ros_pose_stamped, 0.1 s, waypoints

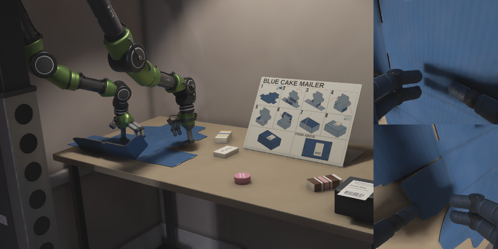R 570 -142 813, 16 50 -85, 25 81 52, 39, tips 0 -31 131, 12 25 131, -12 25 131. L 482 26 793, 7 -48 -88, 5 88 -47, 32, tips 0 24 127, 12 -25 130, -12 -25 130. Base. Camera -941 -1448 1423, 74 62 -26, 63 -78 -7
right_pose: {position: {x: 0.5700, y: -0.1420, z: 0.8131}, orientation: {x: 0.145, y: 0.952, z: 0.267, w: 0.045}}
right_gripper: {position: 0.0391}
right_thumb: {thumb_x: 0.0000, thumb_y: -0.0312, thumb_z: 0.1311}
right_index: {index_x: 0.0115, index_y: 0.0250, index_z: 0.1307}
right_middle: {middle_x: -0.0115, middle_y: 0.0250, middle_z: 0.1307}
left_pose: {position: {x: 0.4817, y: 0.0257, z: 0.7930}, orientation: {x: 0.014, y: 0.969, z: -0.245, w: 0.039}}
left_gripper: {position: 0.0320}
left_thumb: {thumb_x: 0.0000, thumb_y: 0.0242, thumb_z: 0.1273}
left_index: {index_x: 0.0115, index_y: -0.0249, index_z: 0.1305}
left_middle: {middle_x: -0.0115, middle_y: -0.0249, middle_z: 0.1305}
base: {forward: 0.0000, left: 0.0000, turn_left: 0.000}

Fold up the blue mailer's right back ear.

right_pose: {position: {x: 0.5690, y: -0.1256, z: 0.8344}, orientation: {x: 0.149, y: 0.951, z: 0.266, w: 0.039}}
right_gripper: {position: 0.0235}
right_thumb: {thumb_x: 0.0000, thumb_y: -0.0212, thumb_z: 0.1281}
right_index: {index_x: 0.0115, index_y: 0.0247, index_z: 0.1308}
right_middle: {middle_x: -0.0115, middle_y: 0.0247, middle_z: 0.1308}
left_pose: {position: {x: 0.4765, y: 0.0255, z: 0.7792}, orientation: {x: 0.012, y: 0.966, z: -0.255, w: 0.033}}
left_gripper: {position: 0.0561}
left_thumb: {thumb_x: 0.0000, thumb_y: 0.0474, thumb_z: 0.1353}
left_index: {index_x: 0.0115, index_y: -0.0246, index_z: 0.1306}
left_middle: {middle_x: -0.0115, middle_y: -0.0246, middle_z: 0.1306}
base: {forward: 0.0006, left: 0.0009, turn_left: 0.000}
